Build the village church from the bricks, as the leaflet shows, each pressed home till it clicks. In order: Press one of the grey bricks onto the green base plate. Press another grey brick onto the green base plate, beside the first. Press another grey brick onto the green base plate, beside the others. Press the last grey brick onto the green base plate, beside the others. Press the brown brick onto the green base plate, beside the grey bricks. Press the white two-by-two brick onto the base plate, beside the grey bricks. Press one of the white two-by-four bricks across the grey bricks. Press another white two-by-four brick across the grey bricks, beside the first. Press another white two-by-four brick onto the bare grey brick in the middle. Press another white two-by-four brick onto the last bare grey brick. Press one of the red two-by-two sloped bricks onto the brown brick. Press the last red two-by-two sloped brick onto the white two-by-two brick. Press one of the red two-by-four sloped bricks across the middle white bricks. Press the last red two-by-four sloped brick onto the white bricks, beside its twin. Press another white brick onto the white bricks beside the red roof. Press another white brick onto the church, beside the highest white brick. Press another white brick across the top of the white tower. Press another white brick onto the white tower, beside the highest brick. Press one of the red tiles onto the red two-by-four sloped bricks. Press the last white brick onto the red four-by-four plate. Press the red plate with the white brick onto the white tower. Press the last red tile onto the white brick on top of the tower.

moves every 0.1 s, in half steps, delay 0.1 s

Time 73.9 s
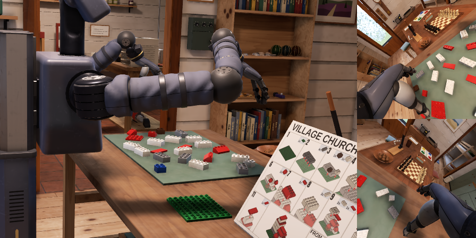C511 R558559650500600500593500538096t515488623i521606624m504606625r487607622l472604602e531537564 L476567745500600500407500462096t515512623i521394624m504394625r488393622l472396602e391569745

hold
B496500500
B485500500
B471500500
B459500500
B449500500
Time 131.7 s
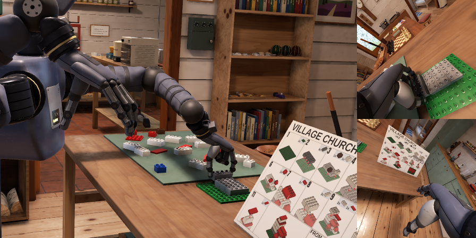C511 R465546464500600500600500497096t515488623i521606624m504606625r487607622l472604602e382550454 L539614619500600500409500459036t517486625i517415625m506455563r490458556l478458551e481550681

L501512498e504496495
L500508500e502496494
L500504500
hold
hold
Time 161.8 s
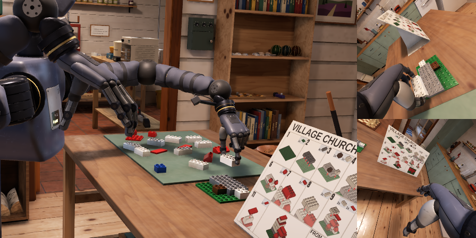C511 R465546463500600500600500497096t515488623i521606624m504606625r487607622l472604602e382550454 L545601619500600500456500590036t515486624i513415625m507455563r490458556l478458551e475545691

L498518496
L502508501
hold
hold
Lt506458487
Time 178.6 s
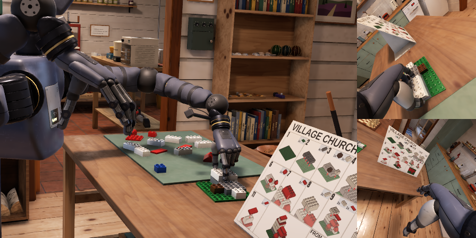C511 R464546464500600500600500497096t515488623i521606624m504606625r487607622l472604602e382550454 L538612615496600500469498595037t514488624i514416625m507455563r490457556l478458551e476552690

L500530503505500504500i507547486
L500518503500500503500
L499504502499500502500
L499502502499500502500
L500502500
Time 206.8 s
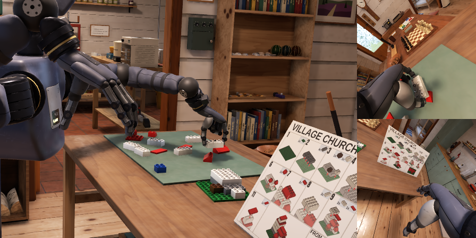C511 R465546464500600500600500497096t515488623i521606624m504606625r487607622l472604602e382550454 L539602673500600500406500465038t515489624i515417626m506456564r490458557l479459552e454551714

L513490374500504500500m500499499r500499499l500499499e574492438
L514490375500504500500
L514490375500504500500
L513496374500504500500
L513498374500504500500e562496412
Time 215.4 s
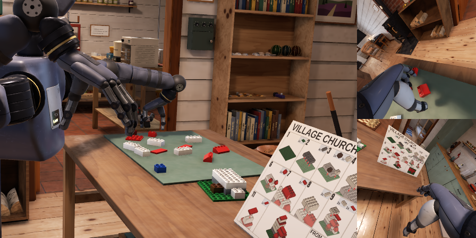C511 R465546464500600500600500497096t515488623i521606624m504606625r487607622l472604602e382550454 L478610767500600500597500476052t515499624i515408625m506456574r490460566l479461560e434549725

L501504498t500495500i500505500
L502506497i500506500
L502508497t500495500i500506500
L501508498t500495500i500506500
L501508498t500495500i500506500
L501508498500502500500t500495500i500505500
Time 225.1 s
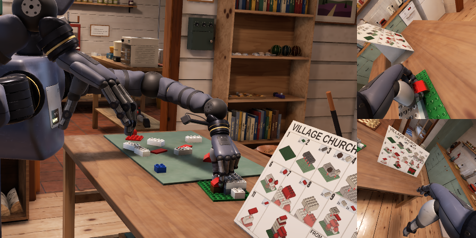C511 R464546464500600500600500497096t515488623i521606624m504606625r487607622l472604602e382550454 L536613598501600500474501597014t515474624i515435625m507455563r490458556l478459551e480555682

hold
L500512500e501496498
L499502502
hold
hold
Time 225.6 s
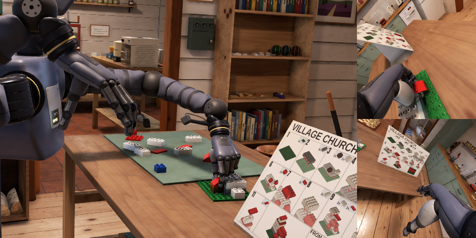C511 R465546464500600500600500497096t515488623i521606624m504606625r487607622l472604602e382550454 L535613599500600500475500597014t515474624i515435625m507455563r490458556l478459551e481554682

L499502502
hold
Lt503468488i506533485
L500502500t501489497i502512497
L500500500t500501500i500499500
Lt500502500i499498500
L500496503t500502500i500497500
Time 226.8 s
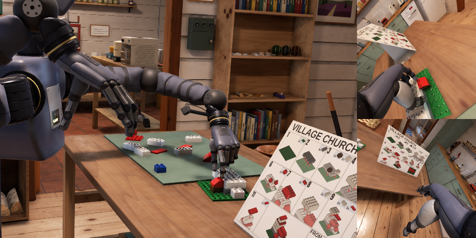C511 R465546463500600500600500497096t515488623i521606624m504606625r487607622l472604602e382550454 L535606607500600500472500596035t515487624i515417625m507457568r490459559l478459553e478551686

L493494625500486500500m500499504r500500504l500500503e441494581
L492500630499484502500i500503500r500500502l500500502e439502574
L493500628499486502500i500502500r500500502e436504567
L493500628502486501500i500501500m500500501e440502560
L492502630502486501500l500500501e438504551
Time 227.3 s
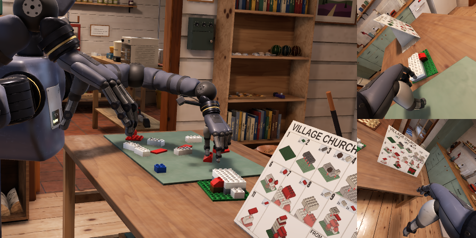C511 R465546464500600500600500497096t515488623i521606624m504606625r487607622l472604602e382550454 L533604644500600500458500591039t515490624i515417625m507456574r490460565l479461558e459550710

L488500629500486500500r500500501l500500501e435506549
L480500628500486500500e436502544
L470500625502488501500e431500541
L458500621502490501500e428500538
L450500618500490500500e422500536
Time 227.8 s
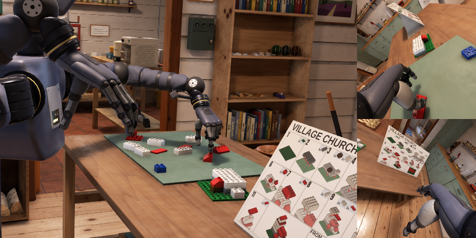C511 R465546464500600500600500497096t515488623i521606624m504606625r487607622l472604602e382550454 L528604675500600500448500586038t515490624i515417625m507456574r490460566l478461559e445550720

L448500618500492500500
L446500617500492500500
L446502617502492501500
L444502616502492501500
L441500614499492502500
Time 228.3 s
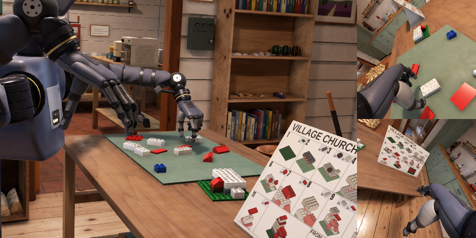C511 R465546464500600500600500497096t515488623i521606624m504606625r487607622l472604602e382550454 L513604706501600500442500581038t515490624i515417625m507456574r490460566l478461559e425551727

L434500610499492502500
L424500606502494501500
L416500597
L410500592
L407500590500498500500
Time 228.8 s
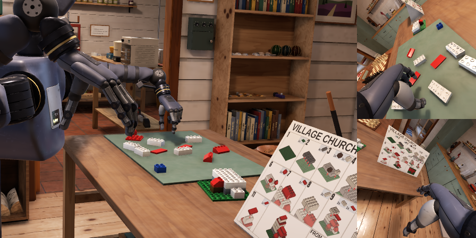C511 R465546464500600500600500497096t515488623i521606624m504606625r487607622l472604602e382550454 L493604735500600500437500578038t515490624i515417625m507456574r490460566l478461559e409550730

Re498500499 L405500589e451504498
L406500587
L409500587
L414502583500498503500
L422508573
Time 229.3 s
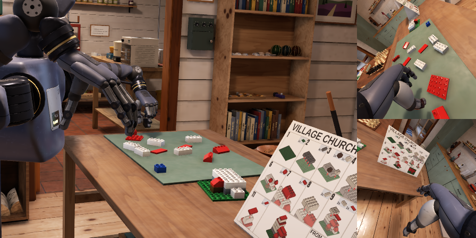C511 R465546464500600500600500497096t515488623i521606624m504606625r487607622l472604602e382550454 L466604761500600500436500577038t515490624i515417625m507456574r490460566l478461559e396549729

L440518555
L462526537
L484524518
L496516505
L503508500
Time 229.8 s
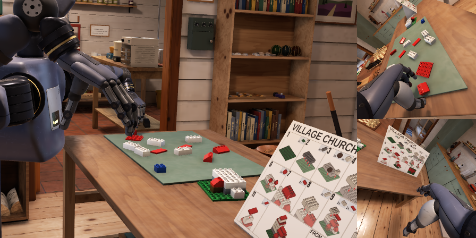C511 R465546464500600500600500497096t515488623i521606624m504606625r487607622l472604602e382550454 L456610769500600500436500577038t515490624i515417625m507456574r490460566l478461559e398550729

hold
L500500500
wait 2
L504514498500498500500t500495500i500505500
L507526498500496500500
L506530499t500495500i500505500
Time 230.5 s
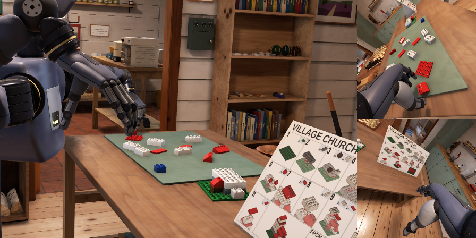C511 R465546464500600500600500497096t515488623i521606624m504606625r487607622l472604602e382550454 L457611769499600500436500576037t515489624i515418625m507456574r490460566l478461559e399550729

L500526500t500496500i500505500
L500518500t500496500i500505500
L500510500i500505500
L501504498t500496500i500505500
Lt500496500i500505500
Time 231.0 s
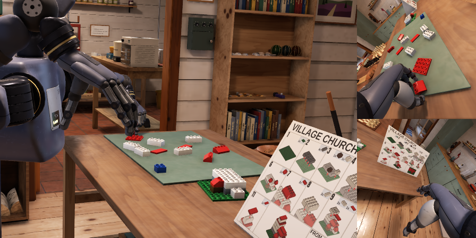C511 R465546464500600500600500497096t515488623i521606624m504606625r487607622l472604602e382550454 L457617769500600500435500576026t515482624i515426625m507456574r490460566l478461559e400550729

Lt500496500i500505500
Lt500496500i500505500
Lt500496500i500505500
Lt500496500i500505500
Lt500498500i500503500
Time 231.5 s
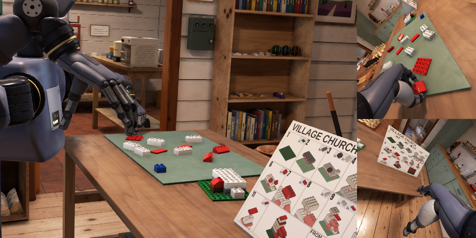C511 R465546464500600500600500497096t515488623i521606624m504606625r487607622l472604602e382550454 L457617769499600500435500576018t515477624i515433626m507456574r490460566l478461559e400550729

Lt502481495i503519494m500500498r500500498l501500499
L500496500t504466488i506533485m500500497r500500497l501500497
L500492500t505458481i508540478m500500497
L501476498m500500497r500500497
L503458492500498500500t505457480i508540478m500500497r500500497l500500498
L515450471500494500500t505458481m500500497l500500498
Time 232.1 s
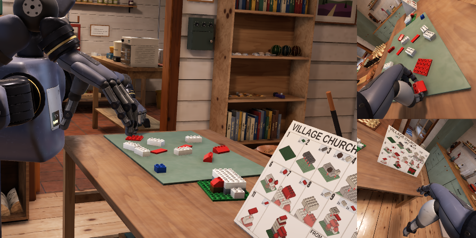C511 R465546464500600500600500497096t515488623i521606624m504606625r487607622l472604602e382550454 L458613769499600500435500576014t515474624i515435625m507456570r490460562l479461556e398550729

L528452443500490500500m500500497r500500497l500499498e446496494
L541466416500486500500
L553482397500482500500m500500497r500499497l500499498
L556494390500480500500
L558496388498480499500m500500497r500499498l500499498
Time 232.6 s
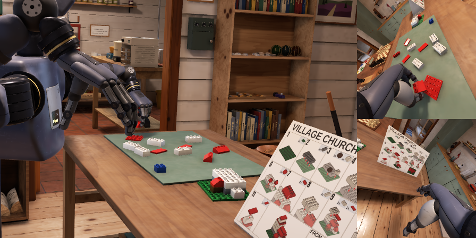C511 R465546464500600500600500497096t515488623i521606624m504606625r487607622l472604602e381549455 L466605752499600501427499568014t515474624i515435625m507456567r490460559l479459554e387548728

L558498388498480499500
L558498388498480499500m500499498r499499498l500499498
L556496387498480499500
L558496388498480499500
L558496388498480499500e538504509
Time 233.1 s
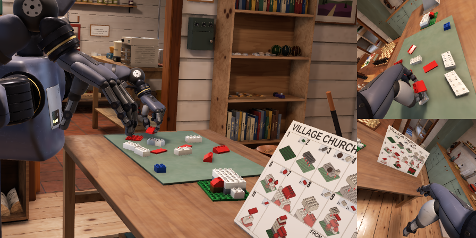C511 R465546464500600500600500497096t515488623i521606624m504606625r487607622l472604602e381549455 L482604722499600500416499554014t515474624i515435625m507455563r490458556l478458551e386546727

Re502504497 L558496388498480499500
L558494388500480497500r500498500
L558494388500480500500
L558492388500478500500
L556494390500478500500
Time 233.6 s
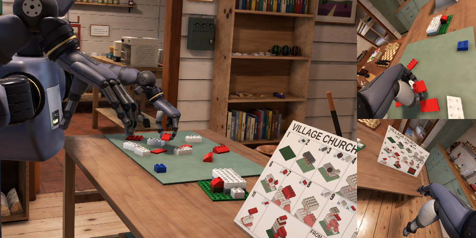C511 R465546464500600500600500497096t515488623i521606624m504606625r487607622l472604602e382550454 L497602692500600500407500538014t515474624i515435625m507455563r490457556l478458551e401548730

L556494390498480499500
L558492388498480499500
L558494388500480500500e629518465
L558494388500480500500e633512450
L556496390500478500500e628516437
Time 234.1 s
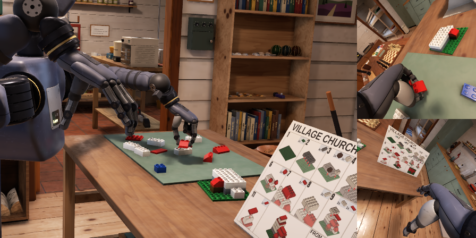C511 R465546464500600500600500497096t515488623i521606624m504606625r487607622l472604602e382550454 L513601662499600500402499520014t515474624i515435625m507455563r490457556l478458551e433554725

Re500502497 L556496390501478498500e624518423
L558498388501480498500e618514411
L558500388500480500500e607506405
L558498388498480499500
L555500388501480498500
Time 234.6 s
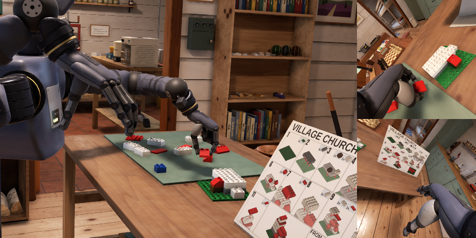C511 R465546464500600500600500497096t515488623i521606624m504606625r487607622l472604602e382550454 L528600631499600500400499501014t515474624i515435625m507455563r490456556l478458551e466557703

L555500388501482498500
L555500388500482500500
L553502394498482499500e549496376
L548504404498482499500e536492384
L538512426500486497500
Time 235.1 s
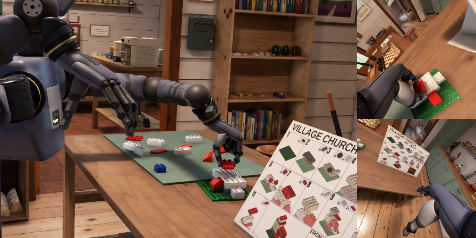C511 R465546464500600500600500497096t515488623i521606624m504606625r487607622l472604602e382550454 L543600602499600500401499483014t515474624i515435625m507455563r490456556l478458551e484558671

L525524451501492498500
L514526475500496500500
L506518492498498499500
L502510501
hold
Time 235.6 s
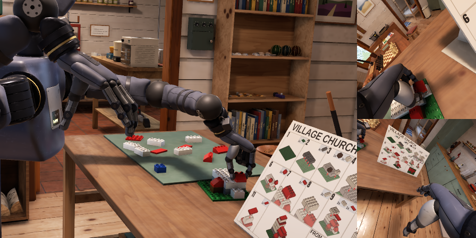C511 R465546464500600500600500497096t515488623i521606624m504606625r487607622l472604602e382551454 L549605589499600500403499475014t515474624i515435625m507455563r490456556l478458551e487559655

hold
hold
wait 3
L498510503500502500500
L498522506
L498524509
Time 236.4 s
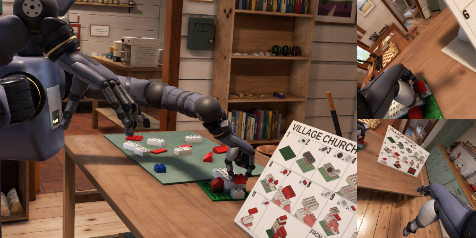C511 R465546464500600500600500497096t515488623i521606624m504606625r487607622l472604602e382551454 L549607590500600500403500476014t515474624i515435625m507455563r490456556l478458551e487560656

L500520507
L499516504
L499512502t504459481
L500506500
L500506500
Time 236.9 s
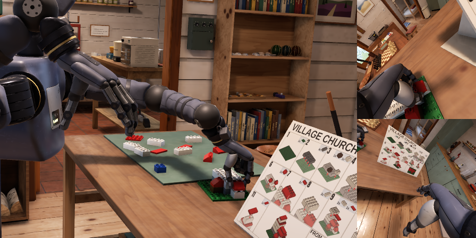C511 R465546464500600500600500497096t515488623i521606624m504606625r487607622l472604602e382551454 L549612591500600500403500476014t515474624i515435625m507455563r490456556l478458551e487563657

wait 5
L499498502
hold
L502500501
L502504501
L500510500
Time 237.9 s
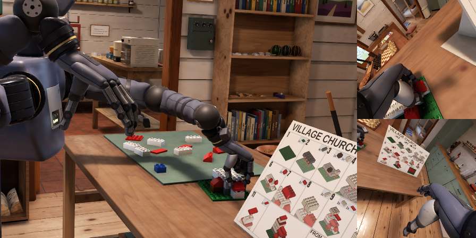C511 R465546464500600500600500497096t515488623i521606624m504606625r487607622l472604602e382551454 L549612591500600500403500476014t515474624i515435625m507455563r490456556l478458551e486563657

L500516500
L500522500
L500526500
hold
hold
L500512500
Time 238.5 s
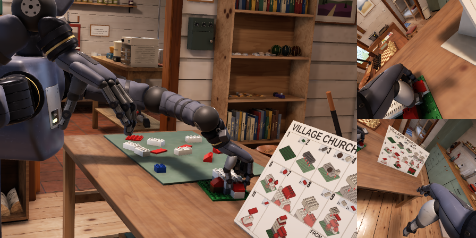C511 R464546464500600500600500497096t515488623i521606624m504606625r487607622l472604602e382551454 L549613591501600499403501476014t515474624i515435625m507455563r490456556l478458551e486564657

L499502502
L500502500
hold
L499502502
hold
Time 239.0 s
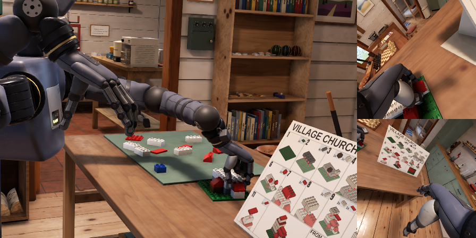C511 R465546464500600500600500497096t515488623i521606624m504606625r487607622l472604602e382551454 L549613591500600500403500476014t515474624i515434625m507455563r490456556l478458551e486564657

Lt503468488i506533485
Lt501489497i502512497
L500500500t500501500i500499500
Lt500502500i500498500
L500494500t500503500i500497500e500490503
L500476500t500503500i500496500e502478504
L500452500t500511500i500488500m500501505r500502503l500502504
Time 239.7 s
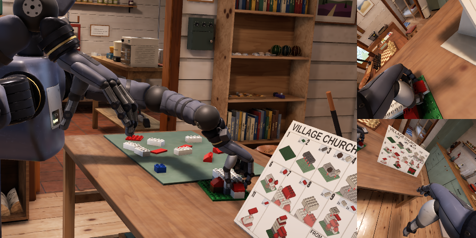C511 R465546464500600500600500497096t515488623i521606624m504606625r487607622l472604602e382551454 L549612591500600500403500476019t515477624i515431625m507455563r490456556l478458551e487563657

L500424500t500517500i500481500m500502507r500501503l500501503
L500400500t500523500i500476500m500502508r500501505l501502506
L500384500m499500506r500501503l501501502
L500376500m499499504r500503504l501502503e503432490
L500372500r500501504l501501503
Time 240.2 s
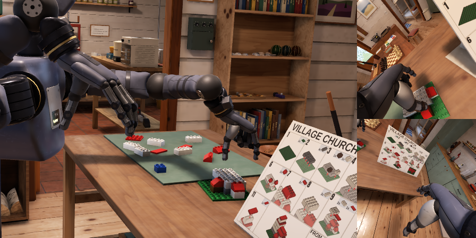C511 R465546464500600500600500497096t515488623i521606624m504606625r487607622l472604602e382551454 L549588591500600500403500476055t515501624i515405626m506457572r490459561l478461556e488552657

L499370502r500501503
L498372506m500500501r500500502
L497376518500498500500r500500502l500500501
L493390545500492500500e486436512
L489410577500486500500
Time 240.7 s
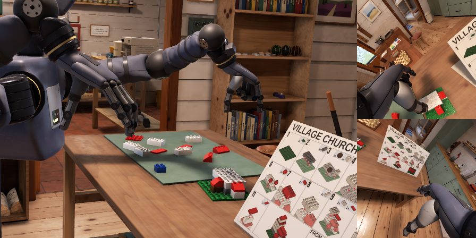C511 R465546463500600500600500497096t515488623i521606624m504606625r487607622l472604602e382550454 L549553594500600500403500475058t515503624i515404626m506456574r490460565l479462559e487534654

L484446606500482500500l500499501
L482478622500478500500e479486587
L483496628502470501500e466472595
L480500628502466501500e457462590
L477500626500460500500e451462581
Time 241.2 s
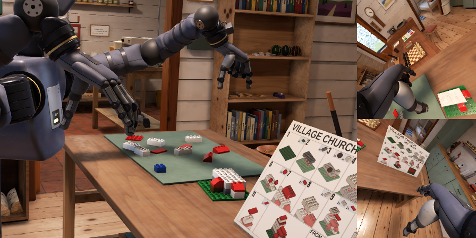C511 R465546464500600500600500497096t515488623i521606624m504606625r487607622l472604602e382550454 L544544624500600500411500455058t515503624i515404626m506456574r490460566l479461560e480525673

L480500625500454500500e448458568
L482500627500450503500e447452553
L482500627500446503500e450456542
L482500619500442500500e457462530
L482502612500440500500e464464518
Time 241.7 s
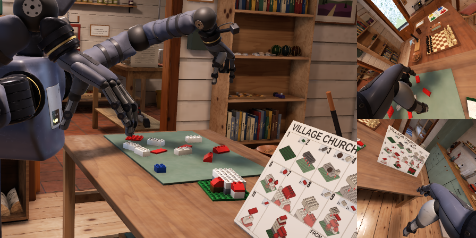C511 R465546464500600500600500497096t515488623i521606624m504606625r487607622l472604602e382550454 L539544658500600499440500420058t515503624i515404626m506456574r490460566l479461560e467514690

L483518605502440501500e474480515
L486542598502444501500e488506519
L490580576502458501500e498530526
L494610548502472501500e504546528
L497624523500486500500e507548523
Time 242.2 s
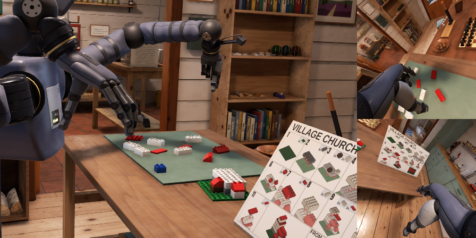C511 R465546464500600500600500497096t515488623i521606624m504606625r487607622l472604602e382550454 L535556682500600500484500401058t515503624i515404626m506456574r490460566l479461560e461513696

L500626507e509546517
L498626499
L498626499
L500620500
L500608500
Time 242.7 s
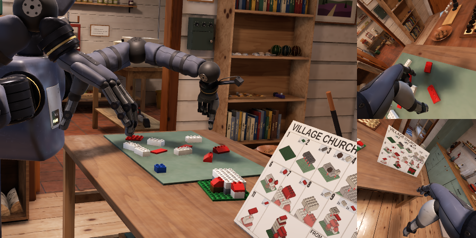C511 R465546464500600500600500497096t515488623i521606624m504606625r487607622l472604602e382551454 L535590684500600500487500401058t515503624i515404626m506456574r490460566l479461560e464526701

L500586500
L498564499
L500538500
L500520500
hold
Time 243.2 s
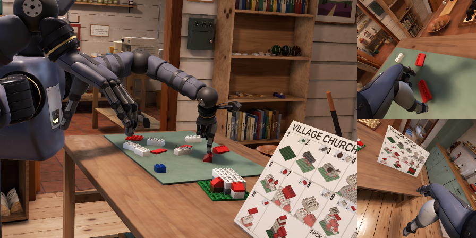C511 R465546464500600500600500497096t515488623i521606624m504606625r487607622l472604602e382551454 L535609684500600500487500401058t515503624i515404626m506456574r490460566l479461560e467536701

L500502500
hold
hold
L497514498500498500500t500493500i500504500
L494526495
L495530496500498500500i500504500
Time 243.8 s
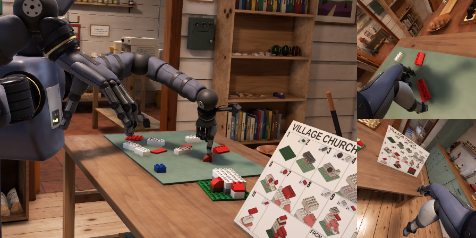C511 R465546464500600500600500497096t515488623i521606624m504606625r487607622l472604602e382551454 L534611684500600500488500401054t515500624i515406626m506456574r490460566l479461560e467537701

L498526499t500494500i500504500
L497518500t500494501i500504500
L500510500t500494501i500504500
L500504500t500495500i500504500
Lt500497500i500504500
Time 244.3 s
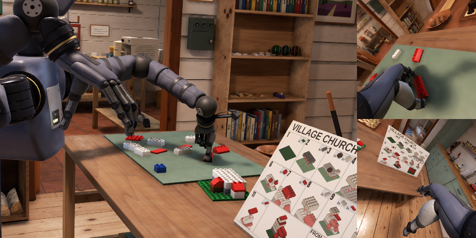C511 R465546464500600500600500497096t515488623i521606624m504606625r487607622l472604602e382551454 L534616683500600500489500401042t515491625i515412626m506456574r490460566l479461560e468540700

Li500504500
Lt500497500i500505500l500500499
Lt501486499i501515500m500500497r500500497l500500498
L500494500t502475496i502524497l501500497
L500486500t502473495i502526496m500500497r500500497
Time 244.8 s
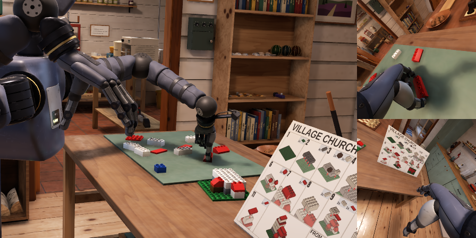C511 R465546464500600500600500497096t515488623i521606624m504606625r487607622l472604602e382551454 L534616683500600500489500401038t515489625i515416626m506456573r490460565l478461559e468540700

L500470497500502500500t502471494i502527495m500500497r500500497l501499497e498482499
L500456493500508500500t502472495i502528495m500500497r500500497e493474502
L504450478500522500500m500500497l500500498e492476504
L507456465500536500500m500500497r500500497l500500498e493478502
L509470452500548500500e493480502
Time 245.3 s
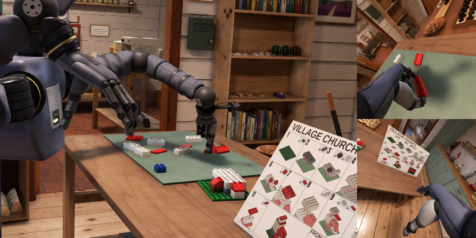C511 R465546464500600500600500497096t515488623i521606624m504606625r487607622l472604602e382550454 L535607680500600500478500403037t515488624i515416625m506456568r490460561l479460555e467535701

L510484444500554500500m500500497r500499497l500499498
L511492443500556500500
L511494443500558500500m501500497r500499498l500499498
L511492443500558500500
L511492443500556500500e496492502
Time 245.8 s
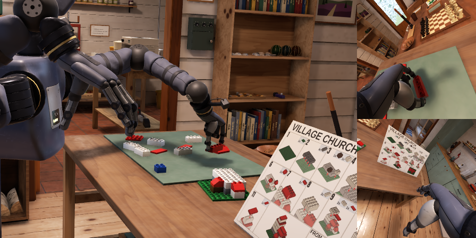C511 R465546464500600500600500497096t515488623i521606624m504606625r487607622l472604602e382550454 L537603665500600500433500426037t515488624i515416625m506456564r490459557l478459552e465532702

L510490444498556499500m500499499r500499499l500499499e494488501
L511488443498558499500
L511486443498558499500
L511486443500556500500
L510486444500556500500
